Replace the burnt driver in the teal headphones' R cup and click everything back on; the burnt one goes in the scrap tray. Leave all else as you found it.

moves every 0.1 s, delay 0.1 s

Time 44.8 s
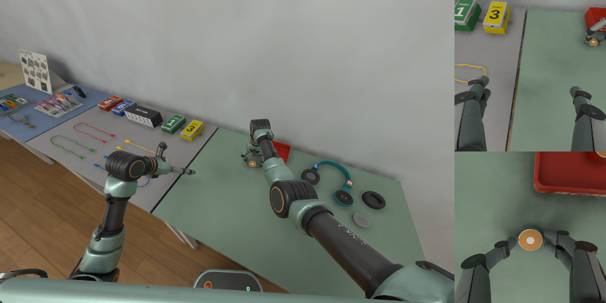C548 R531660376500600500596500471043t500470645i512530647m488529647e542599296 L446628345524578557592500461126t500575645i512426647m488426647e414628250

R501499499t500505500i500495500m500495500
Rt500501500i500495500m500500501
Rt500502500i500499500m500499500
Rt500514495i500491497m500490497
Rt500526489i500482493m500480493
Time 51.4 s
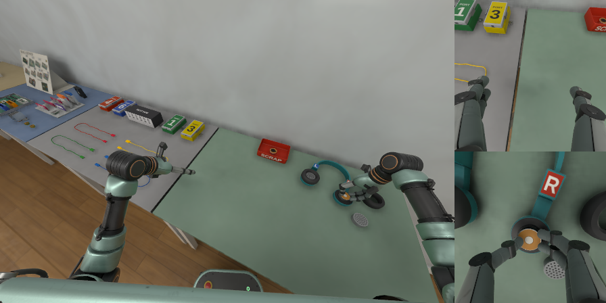C547 R629654329489599505595512471022t500480644i512519645m488520645e621603249 L446628346524578558592500461126t500575645i512426647m488426647e415629251

R500499499
R499494499
R499493499
Rt500524488i500482493m500482493
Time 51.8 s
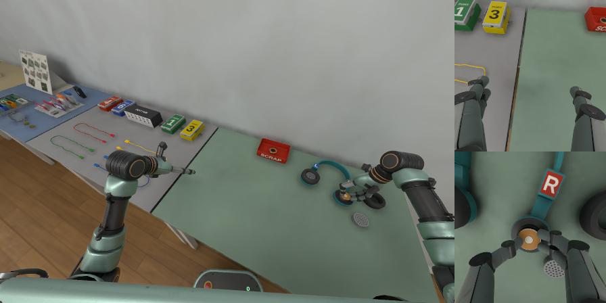C548 R627654327489599503595512471022t500480645i512519645m488519645e620602247 L445628346524578557592500461126t500575645i512426647m488426647e414628250

R498497499t500509497i500494498m500494498
R499500499t500499500i500501500m500501500
Rt500498500i500502500m500502500
Rt500495500i500504500m500504500
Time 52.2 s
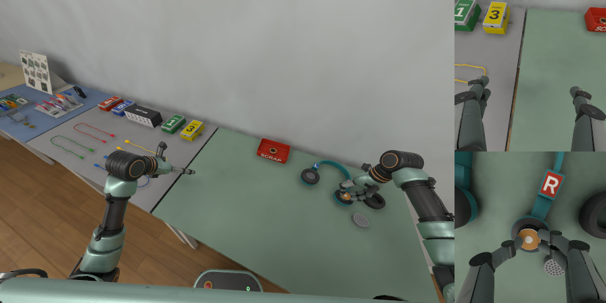C548 R627653328489599503595511471021t500480644i512519645m488519645e620602248 L445627346524578557592501461126t500575645i512426647m488426647e414628250

Rt500494500i500505500m500505500
Rt500491501i500510501m500509501
Rt500492501m500508501
Ri500507501m500507501
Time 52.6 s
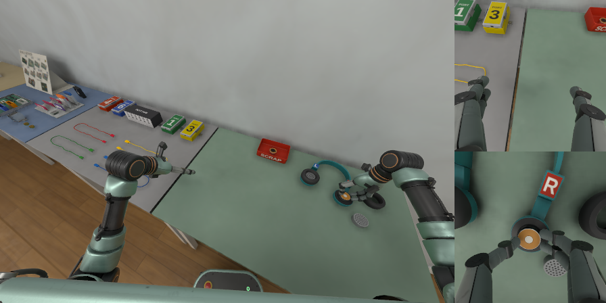C548 R627653328489599503595511471033t500474645i512524646m488524646e620602248 L445628346524578557592501461126t500575645i512426647m488426647e414628250

Rt500497500
R499497499t500498500
R499490499
R499482500t500496500i500504500m500504500
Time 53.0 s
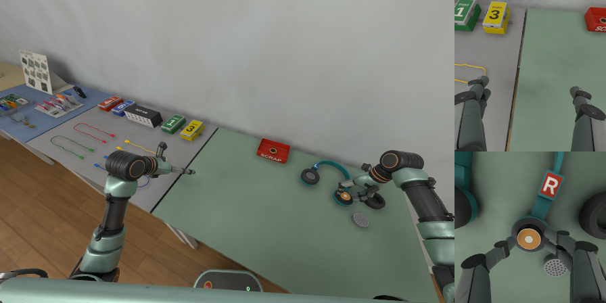C548 R627653328489599503595511471045t500468645i512531646m488531646e620602248 L445628346524578557592501461126t500575645i512426647m488426647e414628250

R498479503505499497500t500491500i500509500m500509500
R497481506509497494500
R495484508513496492500
R495488509514496491500
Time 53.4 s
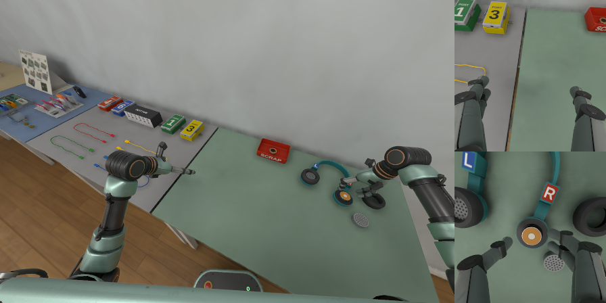C548 R627646329493599509596509473059t500461645i512537647m488537647e623598245 L445628346524578557592501461126t500575645i512426647m488426647e414628250

R495492510515495490500
R495496510515495490500
R495498510515495490500
R495499510514496491500
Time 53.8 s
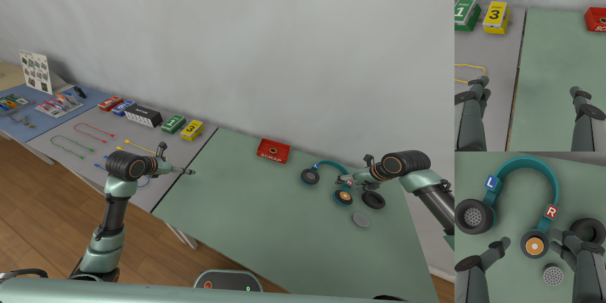C548 R625643334506595530598500481063t500459645i512539646m488540646e627593238 L445628346524578557592501461126t500575645i512426647m488426647e414628250

R495499508512496493500
R496500506510497494500
R498500503
R499499500502499499500
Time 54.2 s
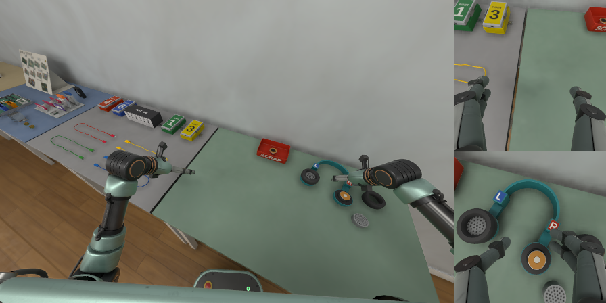C548 R624643339514587546599492486063t500459645i512539646m488540646e628592233 L445628346524578557592501461126t500575645i512426647m488426647e414628250

R499499499
hold
B500501499
B497505489
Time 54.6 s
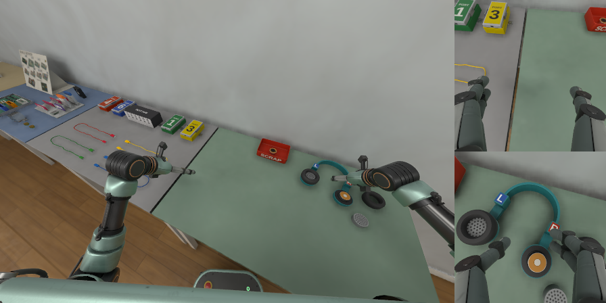C548 R623643339514587548599491486063t500459645i512539646m488540646e628592232 L445628346524578557592501461126t500575645i512426647m488426647e414628250

B491512472
B486519454
B483523446
B484522448
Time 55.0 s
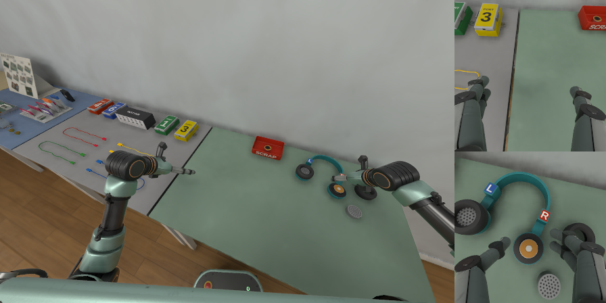C548 R623643338514587548599491486063t500459645i512539646m488540646e628591231 L445628345524579557592501461126t500575645i512426647m488426647e413628249

B488517461
B494508480
R502502503
hold
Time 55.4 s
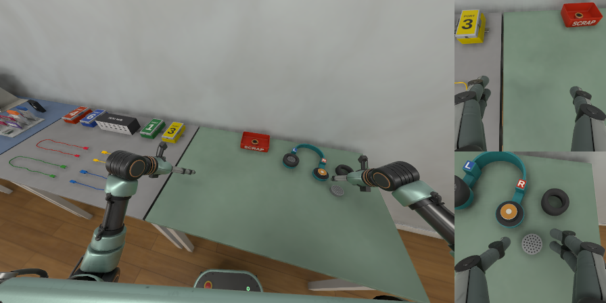C547 R624642340514586548599491486063t500459645i512539646m488540646e629592234 L446628346524578558592500461126t500575645i512426647m488426647e415629252

hold
hold
hold
hold
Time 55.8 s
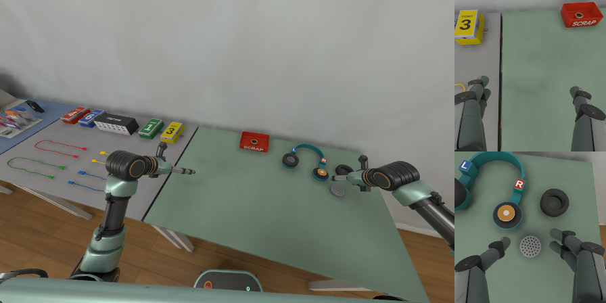C548 R623643339514587548599492486063t500459645i512539646m488540646e628591232 L445628346524578557592501461126t500575645i512426647m488426647e413628250

hold
hold
hold
hold
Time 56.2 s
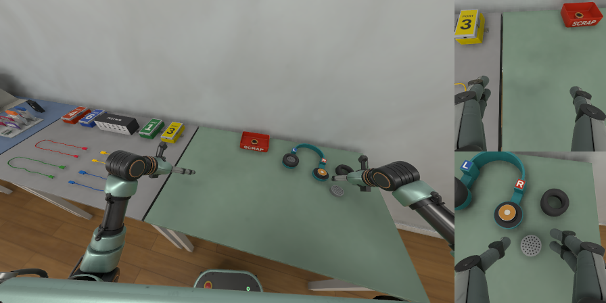C548 R624643339514587548599491486063t500459645i512539646m488540646e628591232 L445628346524578557592501461126t500575645i512426647m488426647e414628250

R500507497
R501517496
R502524496
R502525497500501499500
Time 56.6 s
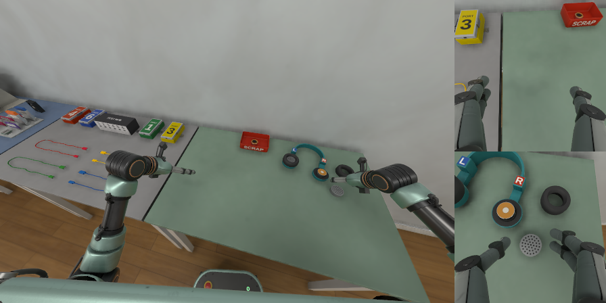C548 R624646338514587548599491486063t500459645i512539646m488540646e627594232 L445628346524578557592501461126t500575645i512426647m488426647e414628250

R501523498t500506500i500496500m500496500
R500520498t500502500i500498500m500498500
R500516499t500508499i500494499m500494499
R499514499t500499500i500500501m500500501
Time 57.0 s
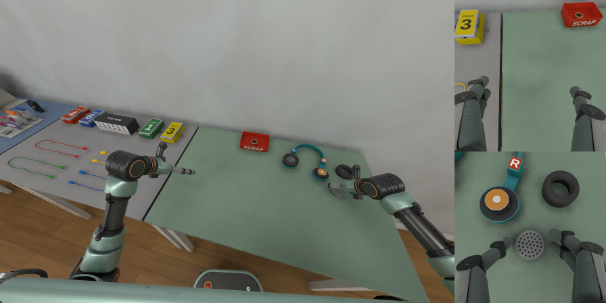C548 R625656338515587548599491486058t500462645i512538647m488538646e622602231 L445628346524578557592501461126t500575645i512426647m488426647e414628250

R499508499i500501500m500501500
hold
hold
Rt500504500i500496500m500496500
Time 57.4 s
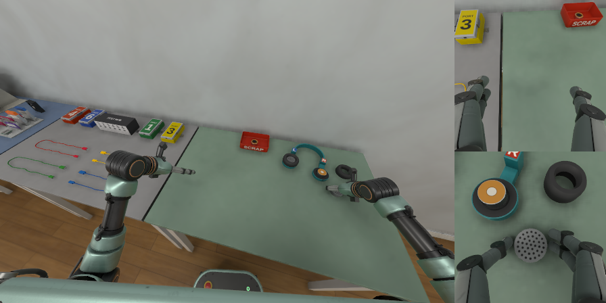C548 R625660338515586548598491486058t500462645i512537646m488538646e619605230 L445628346524578557592501461126t500575645i512426647m488426647e414628250

Rt500505500i500495500m500495500
Ri500495500
Rt500505500i500495500m500495500
Rt500505500i500495500m500495500
Rt500499500i500495500m500501500
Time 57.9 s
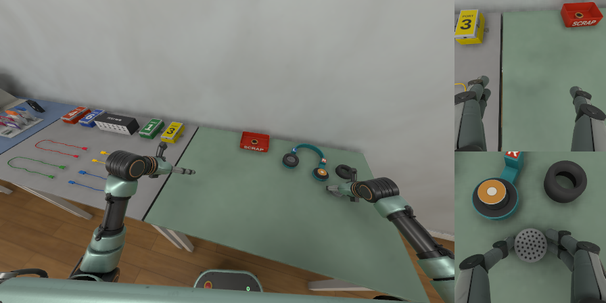C548 R625660338515587548599491486049t500466645i512532647m488534647e619605230 L445628346524578557592501461126t500575645i512426647m488426647e414628250

Rt500499500i500495500
Ri500495500
Ri500495500
Rt500507499i500496499m500495499
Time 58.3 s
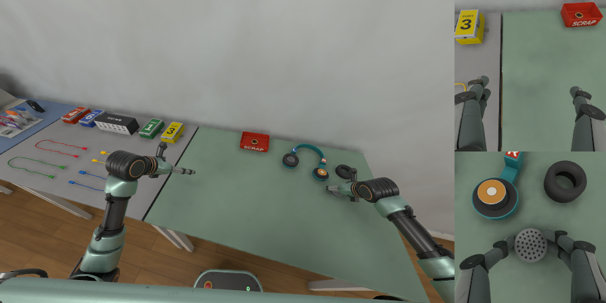C548 R625660338515587548598491485048t500466646i512527647m488534647e619605230 L445628346524578557592501461126t500575645i512426647m488426647e414628250

Rt500521494i500487496m500484497
Rt500533488i500477492m500475494
Rt500534486i500475490m500473492
R500500499t500534486i500476491m500469491
Ri500475491
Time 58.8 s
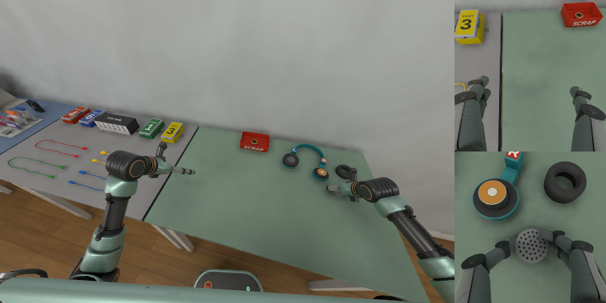C548 R625660338515586548598490486041t500471644i512524646m488533646e620605230 L445628346524578557592500461126t500575645i512426647m488426647e414628250

hold
Rm500469490
R500499499
R500492499
R499481500
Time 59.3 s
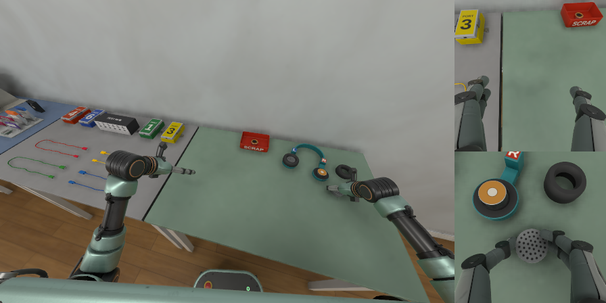C547 R625660338515586548598490486041t500471644i512524646m488533646e620605231 L445628346524578557592501461126t500575645i512426647m488426647e414628250

R497468506
R493463513501500500500
R486470526502500499500
R480483538502500498500
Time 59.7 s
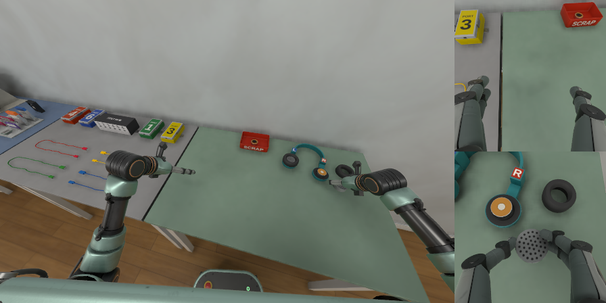C547 R623650341515586548598491485040t500471644i512523646m488533646e623600233 L445628346524578557592501461126t500575645i512426647m488426647e414628250

R478495541502500497500
R479501538503500497500
R485507524
R492510511
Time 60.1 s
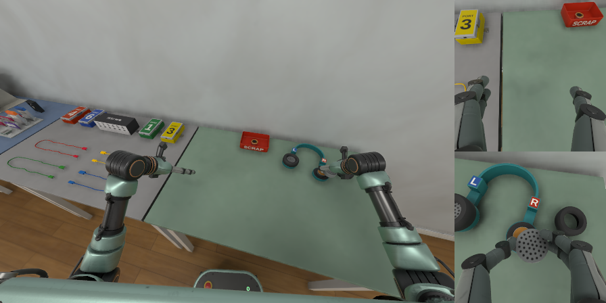C548 R616646356518584551598488485040t500471644i512523646m488533646e606616249 L445628346524578557592501461126t500575645i512426647m488426647e414628250

R497508503
hold
hold
hold
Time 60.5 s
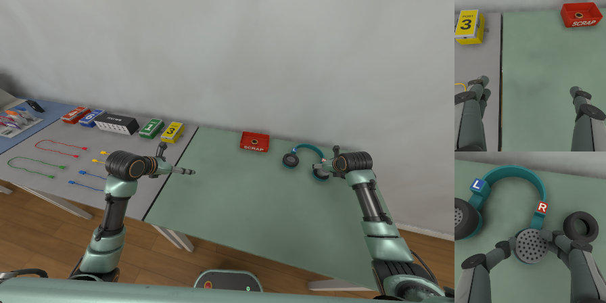C548 R613649360518584551598488485040t500471644i512523646m488533646e600618252 L445628346524578557592501461126t500575645i512426647m488426647e414628250

hold
hold
R501499498
hold
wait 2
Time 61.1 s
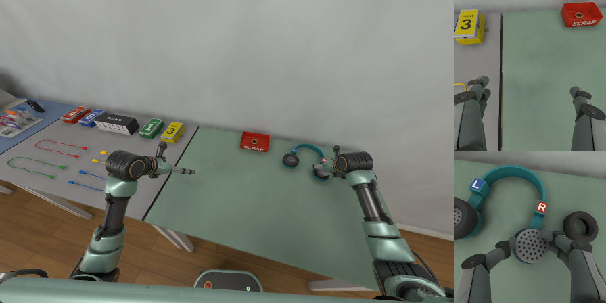C548 R614649360518584551598488485040t500471644i512523646m488533646e601618252 L445628346524578557592500461126t500575645i512426647m488426647e414628250

R500500498503500498500
R500501497505500497500
R500505497
R499507498
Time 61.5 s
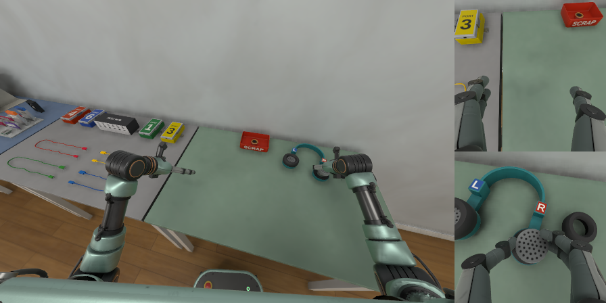C548 R614650359520582554598486485040t500471644i512523646m488533646e601619249 L445628346524578557592500461126t500575645i512426647m488426647e414628250

R499510499
R500510499
R500509499
R501509498
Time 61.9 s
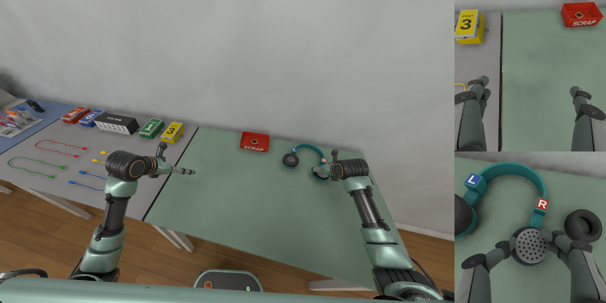C548 R614654359521581555598486484040t500471644i512523646m488533646e600620248 L445628346524578557592501461126t500575645i512426647m488426647e414628250

R501512497500500500500t500532488i500475490m500468490
R502516496
R502519496
R503522495t500533486m500470491
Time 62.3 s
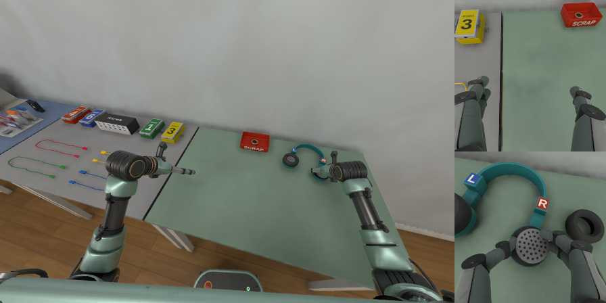C547 R615655360521579557598486484040t500471644i512524646m488534647e600620248 L446628346524578558592500461126t500575645i512426647m488426647e415629251

R503523495
hold
hold
hold
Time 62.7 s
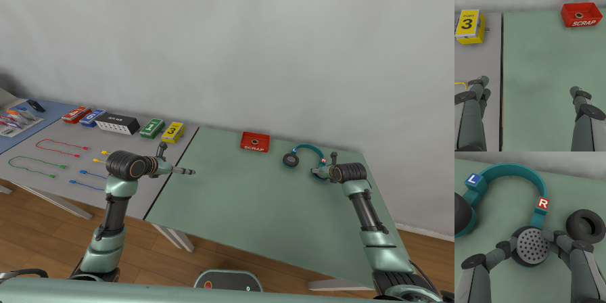C547 R615655361521578559598486484040t500473643i512525646m488535647e601621248 L446628346524578558592500461126t500575645i512426647m488426647e415629251

R504523495
R505525495
hold
hold
R505525495
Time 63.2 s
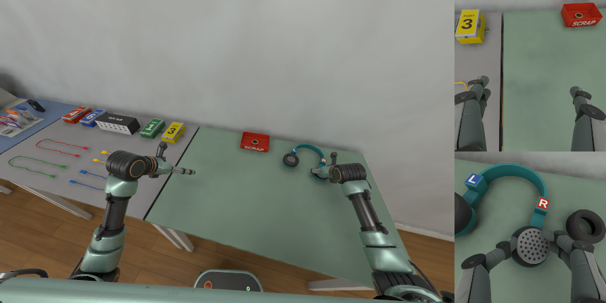C547 R615655361521578559598485484040t500473643i512526646m488535647e601621248 L446628346524578558592500461126t500575645i512426647m488426647e416629252

hold
hold
R505527495
R505528494
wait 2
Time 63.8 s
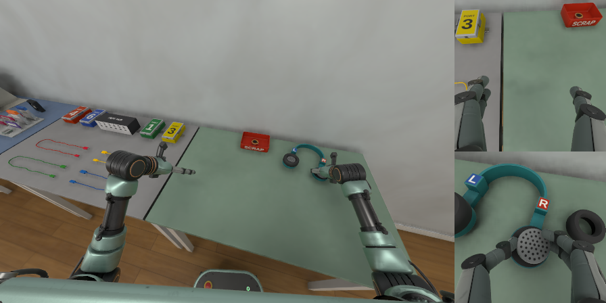C547 R615655361521577560598485484040t500473643i512526646m488536647e601621248 L446628346524578558592500461126t500575645i512426647m488426647e416629252

R505522495
R504516496
R503510497
R502505497
R501499498
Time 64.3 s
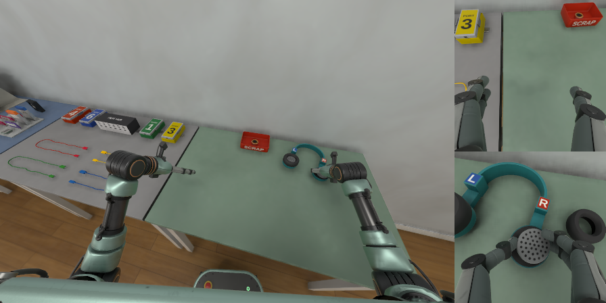C547 R615655360521579558598486484040t500473643i512525646m488536647e600621248 L446628346524578557592500461126t500575645i512426647m488426647e415629251

R500495498
R500495499
hold
hold
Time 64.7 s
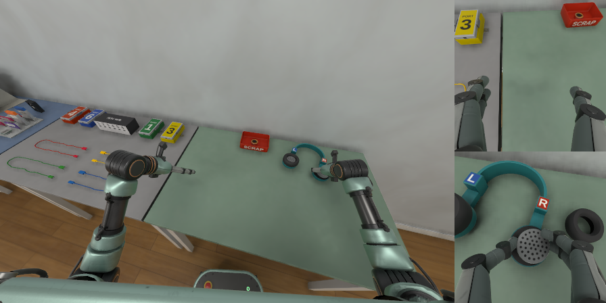C548 R614654359521581555598486484040t500473643i512525646m488535647e599620248 L445627346524578557592500461126t500575645i512426647m488426647e414628250

hold
hold
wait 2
R499500500
hold
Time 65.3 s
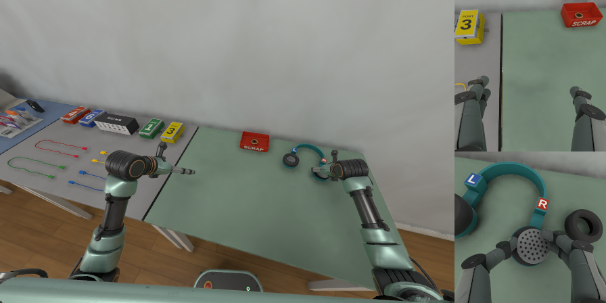C548 R614654359521581555598486484040t500473643i512525647m488535647e600620248 L445628346524578557592501461126t500575645i512426647m488426647e414628250

hold
hold
R498502500t500516495i500486496m500483497
R496504501t500499500i500499500m500499500
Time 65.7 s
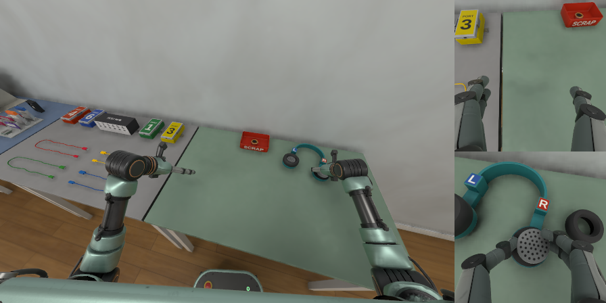C548 R614654359521581555598486484040t500473643i512525647m488535647e599620249 L445628346524578557592501461126t500575645i512426647m488426647e414628250

R497503501t500499500i500502500m500501500
Rt500498500i500503500m500502500
Rt500497500i500504500m500503500
Rt500494501i500510500m500503500
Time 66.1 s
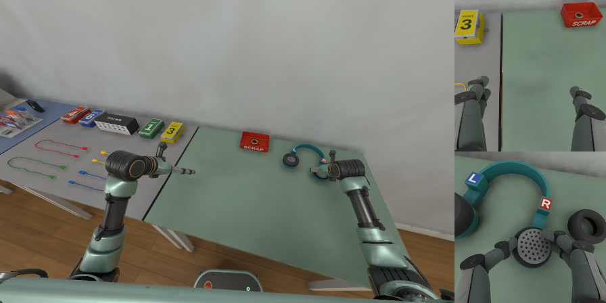C548 R613655360521581555598486484045t500471643i512526646m488539647e598621249 L445628346524578557592500461126t500575645i512426647m488426647e414628250

R500494499500498499500t500494501i500512500
R501488498500495499500i500512500
R502484497501494499500t500497501i500504500m500498500
R502486497501495499500i500499500m500496500
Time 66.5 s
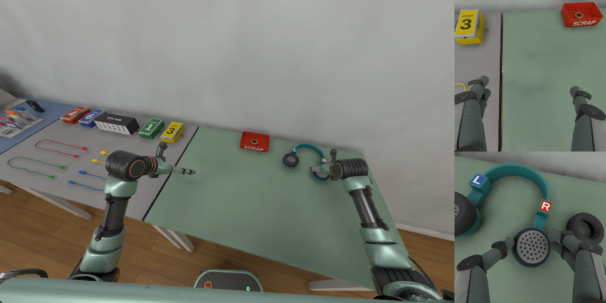C548 R613652360519580556598485489058t500465644i512538647m488541647e599620249 L445628346524578557592500461126t500575645i512426647m488426647e414628250

R501491498m500495500
hold
hold
Rt500504500i500496500m500496500
Rt500512500i500488500m500488500
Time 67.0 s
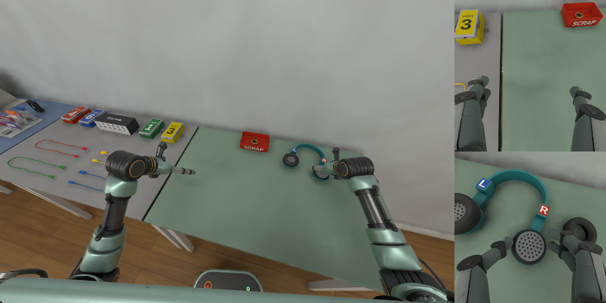C548 R614649359518580557598484492056t500463645i512536647m488536647e602618248 L445628346524578557592501461126t500575645i512426647m488426647e414628250

Ri500488500m500488500
Ri500492500m500492500
Rt500509498i500493498m500493498
Rt500502500i500497500m500496500
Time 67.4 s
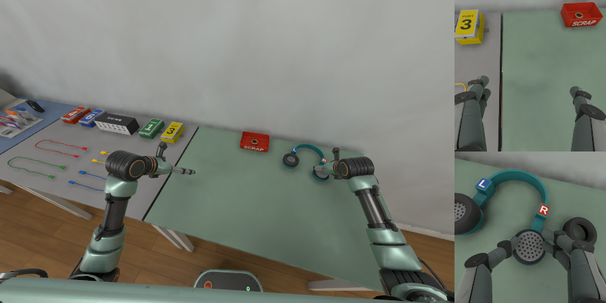C548 R614649359518580557598484492034t500474645i512525647m488525647e602618248 L445628346524578557592501461126t500575645i512426647m488426647e414628250

Rt500507498i500493498m500493498
Rt500517494i500486496m500485496
Rt500502500i500498500m500498500
Rt500494503i500504502m500504502
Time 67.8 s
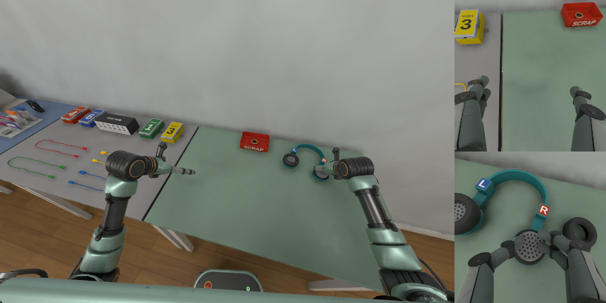C548 R614649359518580557598484492017t500483643i512517645m488517645e602618248 L445628346524578557592500461126t500575645i512426647m488426647e414628250

hold
R500502498
R501506498
R501508498
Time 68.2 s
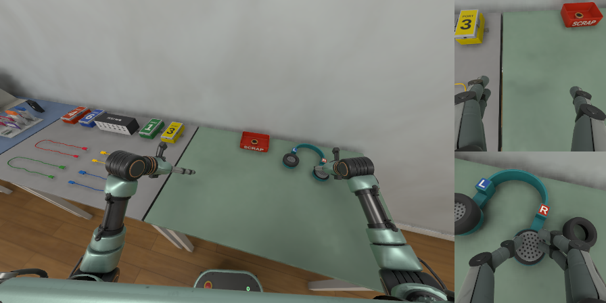C548 R614650359518580557598484492025t500478646i512521646m488520647e602618248 L445628346524578557592500461126t500575645i512426647m488426647e414628250

R501509498
R502512498m500501500
R503515497
R504518497t500498501
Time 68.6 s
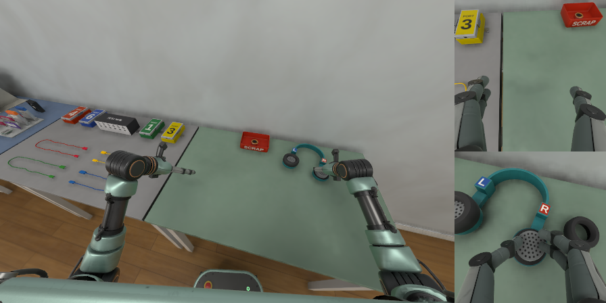C547 R614651360518579559598484492025t500479645i512521646m488521647e603619248 L446628346524578557592500461126t500575645i512426647m488426647e415628251

R505521497t500497501
R505522497
Rt500496502m500499501
Rt500497502m500500501
